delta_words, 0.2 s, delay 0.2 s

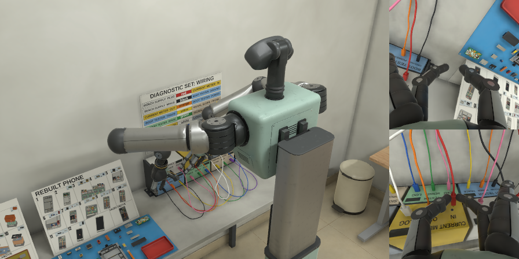R -24 1150 1608, -25 97 7, -74 -14 -65, 7, tips 0 -14 144, 23 89 140, 0 10 146, -23 80 144. L -200 1135 1393, -15 98 9, -51 0 -86, 18, tips 0 19 145, 23 -102 129, 0 -17 147, -23 -102 129. Base. Camera 1299, -1 50 86, 100 3 0

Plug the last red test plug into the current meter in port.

R left 5 down 8 away 8 tipaway 0 close 7t500505498i500501499m500493497r500501499 L left 1 tipaway 0 open 1t500499500i500500500m500500500r500500500 B500500500
